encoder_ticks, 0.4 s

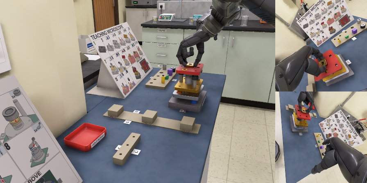R joints 112 79 -89 114 106 -69 -9, 415 -302 202, 0 0 -100, 71 71 0, 68, tips 16 -9 124, 15 105 124, 6 43 74, -10 40 66, -22 39 59. L joints 129 18 -111 118 76 -70 105, 427 -1 166, 2 -5 -100, -100 -1 -2, 22, tips 15 -28 124, 24 -65 125, 7 -65 125, -10 -42 56, -22 -42 51. Torso joints 259. Base. Camera 265 906 439, 36 -84 -40, -92 -38 -2
3321,2949,1039,3346,3259,1257,1949,68,16,-9,124,15,105,124,6,43,74,-10,40,66,-22,39,59,3515,2254,782,3394,2912,1249,3243,22,15,-28,124,24,-65,125,7,-65,125,-10,-42,56,-22,-42,51,259,0,0,2048

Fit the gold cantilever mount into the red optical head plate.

3301,2925,1032,3326,3264,1277,1917,54,15,1,124,15,93,126,6,44,73,-10,41,65,-21,39,59,3515,2249,782,3394,2915,1242,3256,20,15,-27,124,24,-66,125,6,-66,125,-10,-41,56,-22,-42,51,259,0,0,2048
